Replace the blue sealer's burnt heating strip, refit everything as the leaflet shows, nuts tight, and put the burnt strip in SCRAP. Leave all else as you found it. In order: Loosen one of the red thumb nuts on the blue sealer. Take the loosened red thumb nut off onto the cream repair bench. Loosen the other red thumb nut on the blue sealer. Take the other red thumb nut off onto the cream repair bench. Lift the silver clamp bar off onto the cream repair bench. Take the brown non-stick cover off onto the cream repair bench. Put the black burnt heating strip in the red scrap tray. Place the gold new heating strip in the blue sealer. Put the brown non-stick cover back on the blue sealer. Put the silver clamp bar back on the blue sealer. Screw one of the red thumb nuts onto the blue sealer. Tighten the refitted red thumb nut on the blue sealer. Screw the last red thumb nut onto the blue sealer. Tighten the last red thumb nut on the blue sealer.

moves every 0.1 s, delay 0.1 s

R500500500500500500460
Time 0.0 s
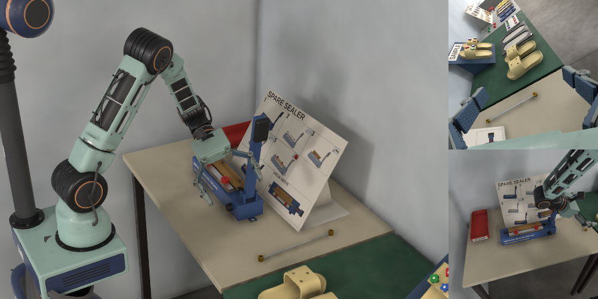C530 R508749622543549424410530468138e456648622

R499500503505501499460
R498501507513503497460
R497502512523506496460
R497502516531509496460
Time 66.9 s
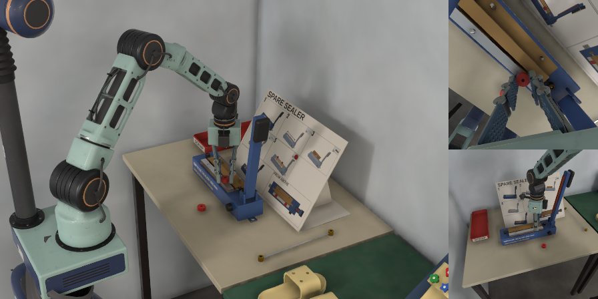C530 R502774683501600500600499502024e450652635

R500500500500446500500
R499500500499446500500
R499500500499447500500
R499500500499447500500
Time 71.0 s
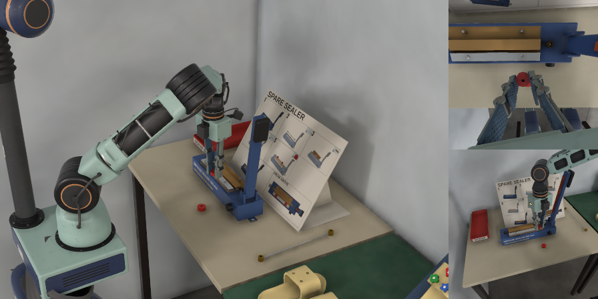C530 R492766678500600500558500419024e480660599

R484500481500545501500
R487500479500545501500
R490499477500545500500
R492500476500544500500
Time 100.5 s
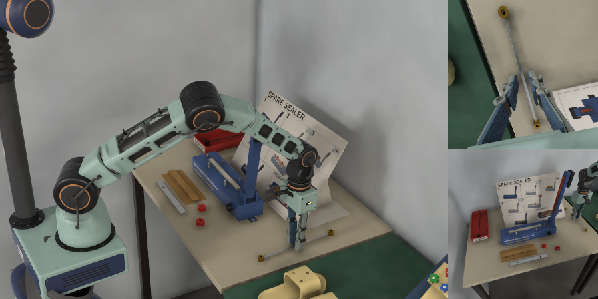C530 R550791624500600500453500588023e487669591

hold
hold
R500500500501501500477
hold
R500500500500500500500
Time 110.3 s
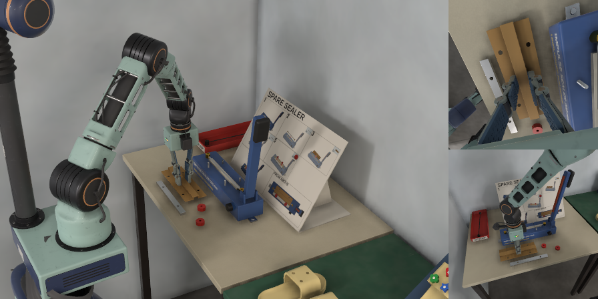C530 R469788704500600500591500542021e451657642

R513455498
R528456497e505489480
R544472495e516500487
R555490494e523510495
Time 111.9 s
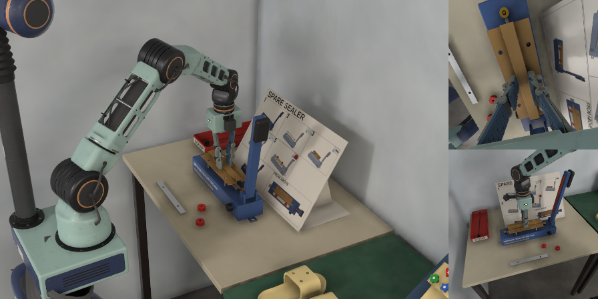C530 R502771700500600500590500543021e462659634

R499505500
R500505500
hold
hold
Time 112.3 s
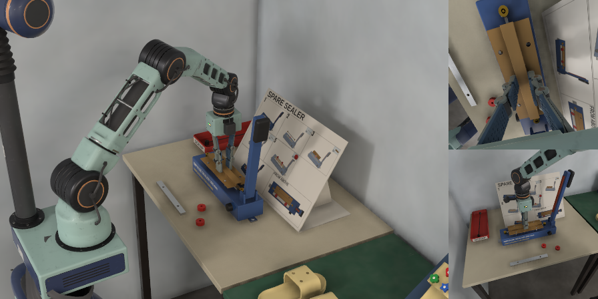C530 R501774700500600500590500543021e462660635

hold
R500503500
R500507500
R500509500
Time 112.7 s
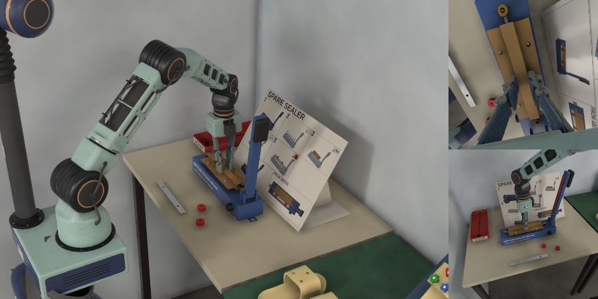C530 R501774700500600500590500543021e463660635

R500508500
hold
hold
hold
R500501500500500500510
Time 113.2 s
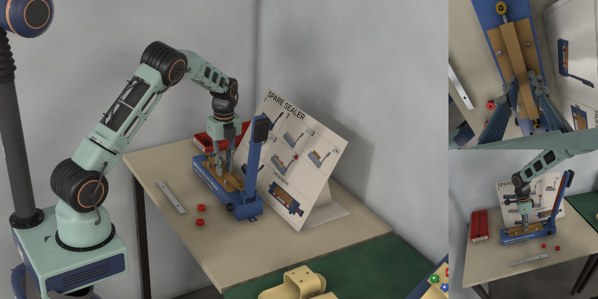C530 R501777700500600500590500543021e463661636

R500501500500500500509
hold
hold
R500496500
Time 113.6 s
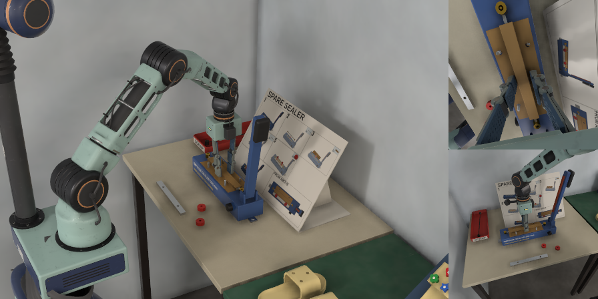C530 R501777700500600500590500543030e463661636

R499487500
R492480498
R480478493
R465484489
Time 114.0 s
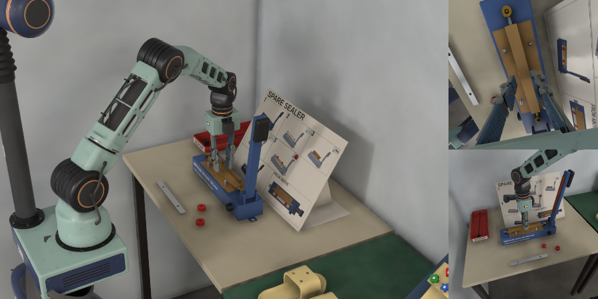C530 R500772700500600500591500542030e461658634

R454492486e477476485
R449498484e476478485
R447500482e474479487
R450500484e476483489
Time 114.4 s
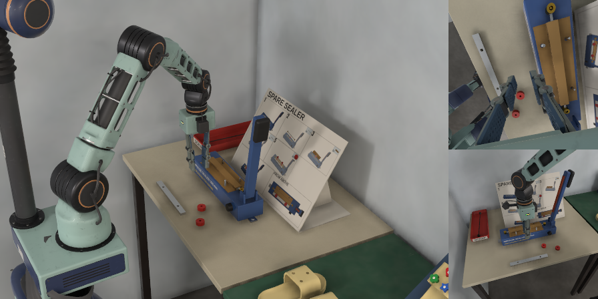C530 R481768694501600501591499542030e451648628

R456501486
R467503489
R477504493
R487504497
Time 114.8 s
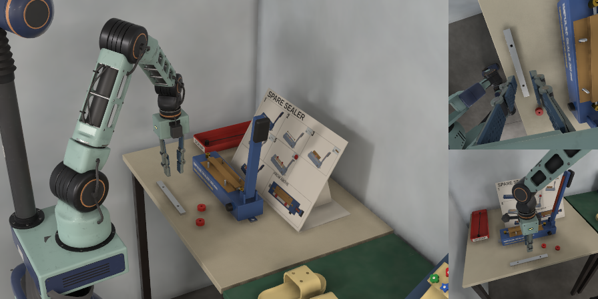C530 R461769687501600500591499542030e441642624

hold
hold
hold
R500512500
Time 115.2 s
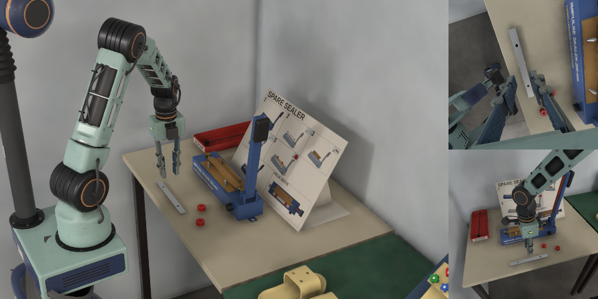C530 R459770687500600500591500542030e440641624

R499525500
R499535500
R499537500
R499530500
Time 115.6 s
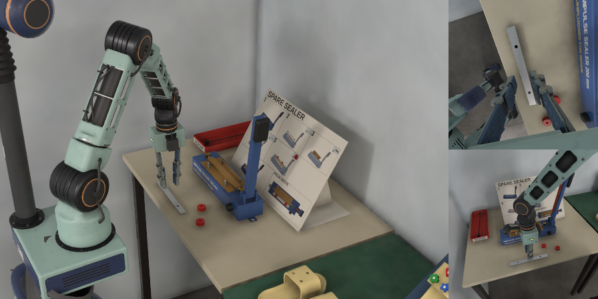C530 R459781687500600500591500542030e443645629

R500520500501500500500
R499513500
R500509500
R500505500
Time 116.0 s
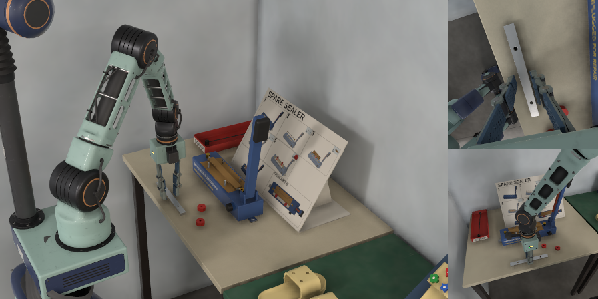C530 R458790687500600500591500542030e446650635

hold
hold
R500500500500500500470
hold
hold
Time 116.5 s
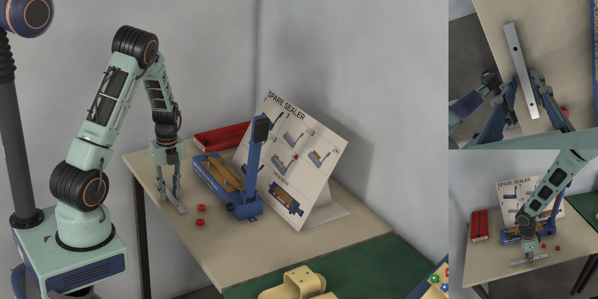C530 R459791687500600500591500542027e446650636

hold
hold
hold
R500498500
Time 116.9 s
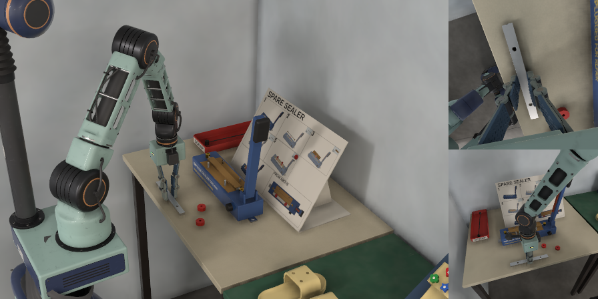C530 R459791687500600500591500542017e446650636

R500491500
R500481500e498491488
R501470499e495487482
R502462500e491484478
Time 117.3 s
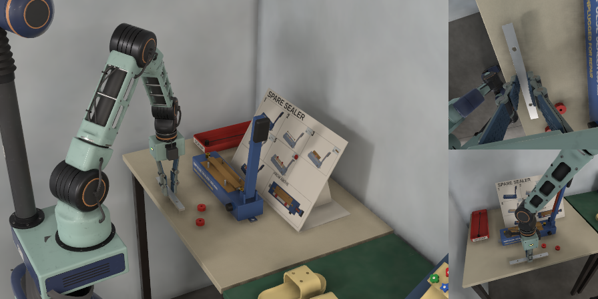C530 R459785687500600500591500542017e445648633

R507456502e491485478
R517456505e495489481
R533470509
R546487513
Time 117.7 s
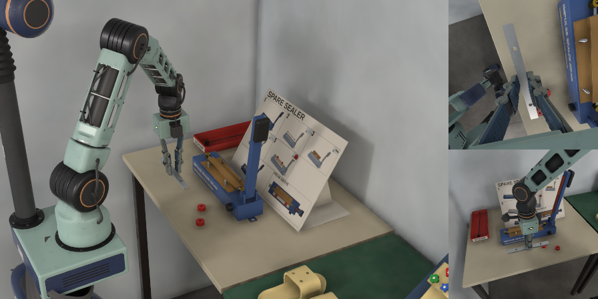C530 R464767688500600501591500542017e442642624

R553497516
R553500515
R546503513
R538507511
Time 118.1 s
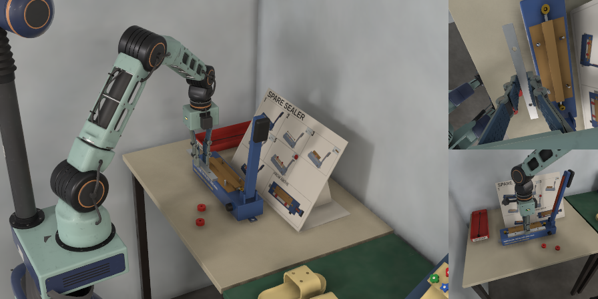C530 R484765694499600500591501542017e452648627

R525510507
R513511504
R504507501
hold
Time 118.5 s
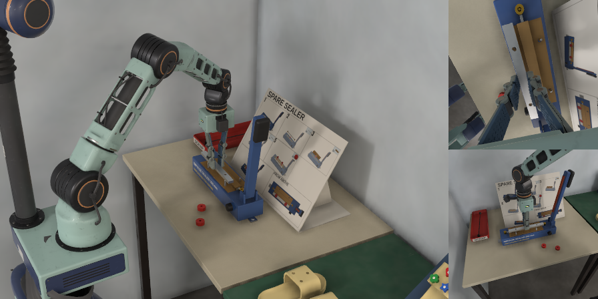C530 R496769697499600500591501542017e458654631

R499500500
hold
R500501500
R500503500500499500500e504502499
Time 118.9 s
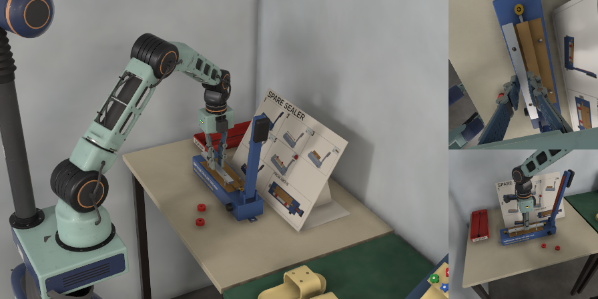C530 R496770697500600500591500542017e458655631

R500506500
R500506500
R499505501
R500504500
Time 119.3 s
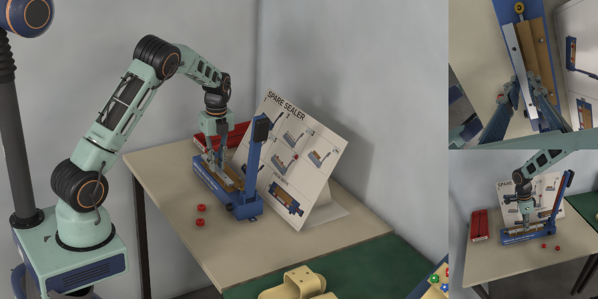C530 R496772697500600500590500543017e460656632

R500504500
R500502500
hold
hold
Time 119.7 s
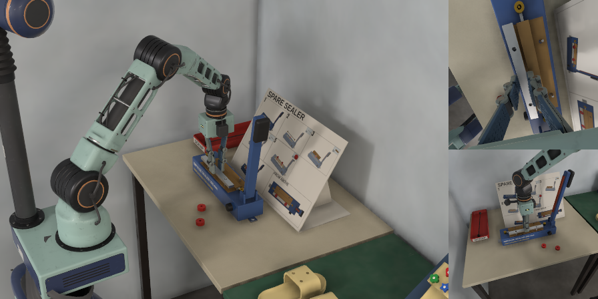C530 R496773697500600501590500543017e460656632

R500502500
R500504500
R500504500
R500504500
hold
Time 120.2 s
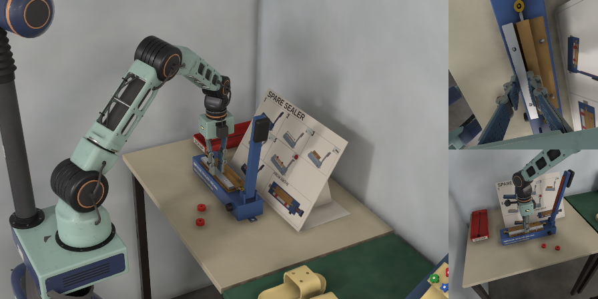C530 R496774697500600500590500543017e460657633

hold
hold
R500500500500500500511
hold
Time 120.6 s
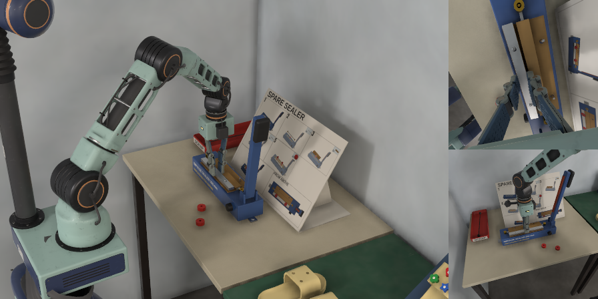C530 R496775697500600500590500543017e460657633

hold
hold
R500496499500498500500
R500487499500496500500
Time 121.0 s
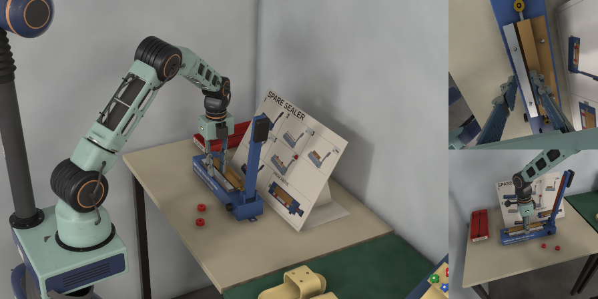C530 R496775697500600500590500543028e460657633

R499482497500488500500
R497484492500475500500
R496489485500464500500
R495492478500458500500e504489476
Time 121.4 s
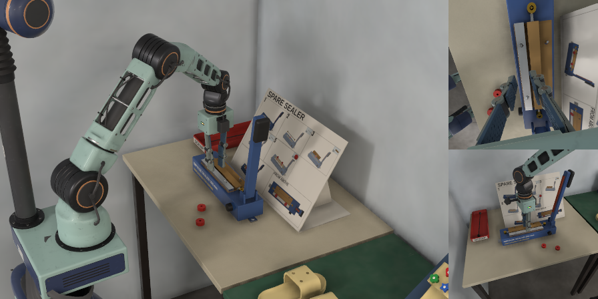C530 R495769696500600501579500561028e459654629

R493496473499455500500e504489473
R492498470499454500500e501489473
R491500469500454500500e499489473
R491500468500455500500e499490473
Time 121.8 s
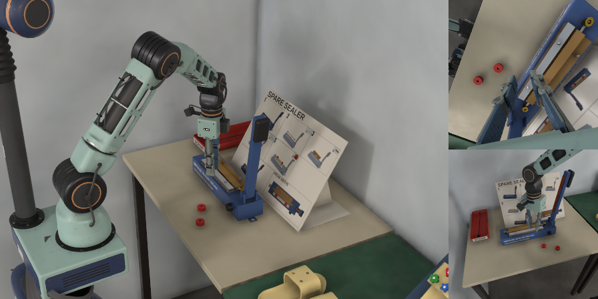C530 R492767686500600501532500595028e460649618

R491500468499455500500e499491473
R491500468499454500500e498492473
R492500469499455500500e497493474
R492501469499454500500e497494475
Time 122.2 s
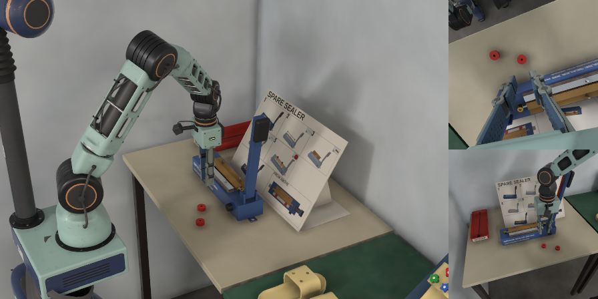C530 R488767670500600501456499590028e459644605

R492503470499455500500e498495476
R493505473499455500500e501498478
R494508478499456500500e506502482
R495512484499461500500e510506486
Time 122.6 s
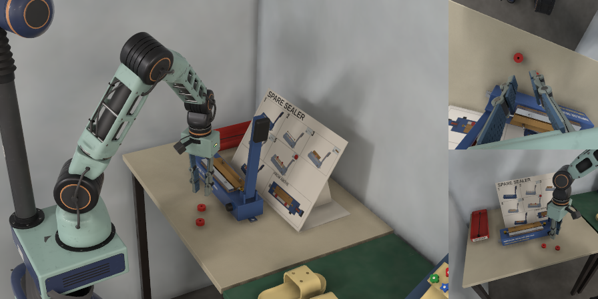C530 R484768657500600501408500540028e457642594

R497513490499469500500
R499511495499478500500
R500507499500487500500
R499503500500495500500
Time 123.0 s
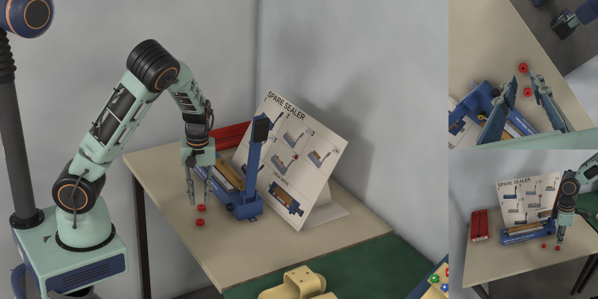C530 R483773652500600500400500493028e462644590

hold
R500500500
hold
R500506500500500500517
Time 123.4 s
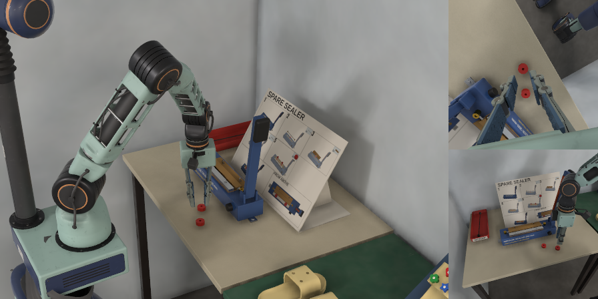C530 R482774652500600500401500488028e462645590

R500516500
R500525500
R500530500
R500527500500500500500
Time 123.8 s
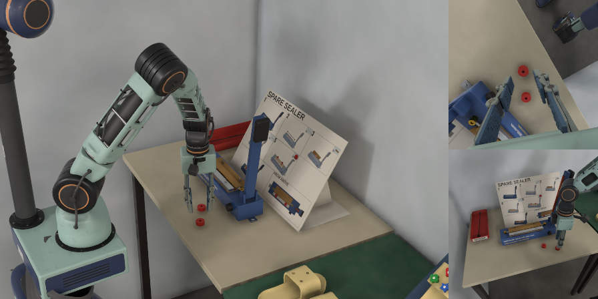C530 R483779652500600500401500488043e466648593

R500520499
R500513499
R500510500
R500506501
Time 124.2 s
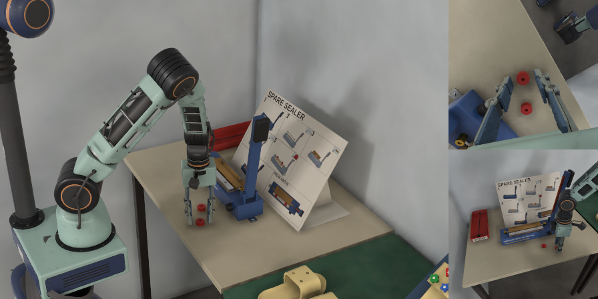C530 R482790652500600500401500488045e471652597

R500502500
R500500500
hold
hold
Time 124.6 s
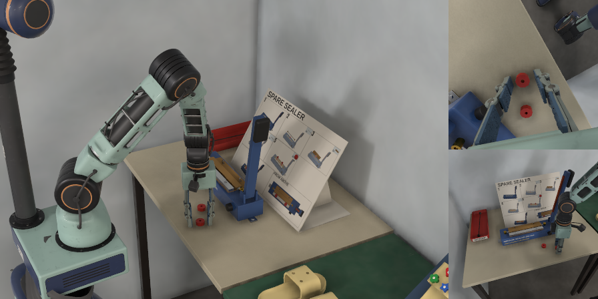C530 R482791652500600500401500488045e472653598

R500500500500500500460
R500500500500500500460
R500500500500500500460
R500500500500500500460
hold
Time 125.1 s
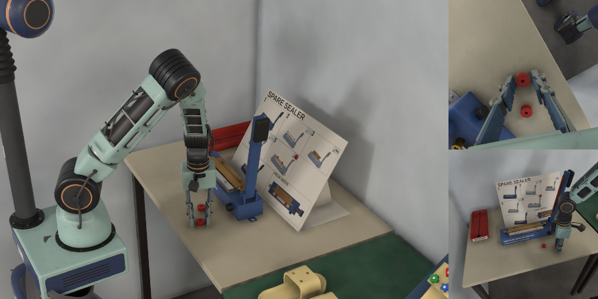C530 R482791652500600500401500488028e472653598

hold
hold
hold
R500493500
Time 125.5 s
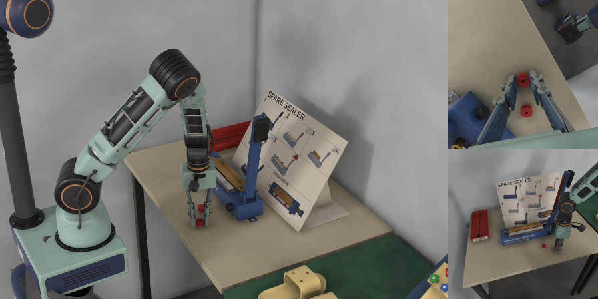C530 R482791652500600500401500488025e472653598

R500482500
R500468500500499500500e486486482
R500455501500497500500
R500452505500489501500
